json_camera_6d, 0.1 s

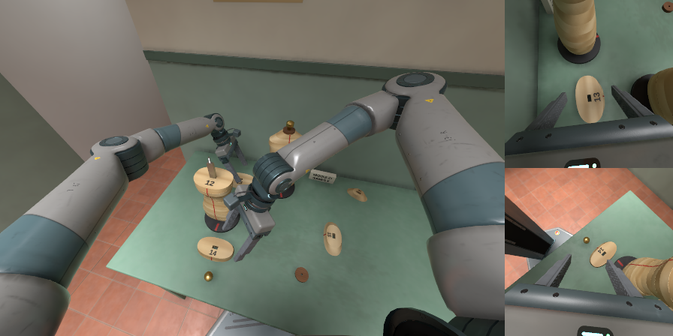R -56 210 497, -39 77 51, -43 -64 63, 86. L -53 15 822, 41 75 53, -22 64 -74, 110. Base. Camera 669, 0 -70 -71
{"right": {"position": [-0.056, 0.210, 0.497], "rotation": [-0.813, -0.030, -0.581, -0.430, -0.642, 0.635], "gripper": 0.086}, "left": {"position": [-0.053, 0.015, 0.822], "rotation": [0.887, -0.183, -0.424, -0.220, 0.640, -0.736], "gripper": 0.110}, "base": [0.000, 0.000, 0.000]}

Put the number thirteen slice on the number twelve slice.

{"right": {"position": [-0.056, 0.210, 0.497], "rotation": [-0.814, -0.029, -0.580, -0.430, -0.642, 0.635], "gripper": 0.086}, "left": {"position": [-0.052, 0.020, 0.826], "rotation": [0.887, -0.183, -0.424, -0.220, 0.640, -0.736], "gripper": 0.110}, "base": [0.000, 0.000, 0.001]}
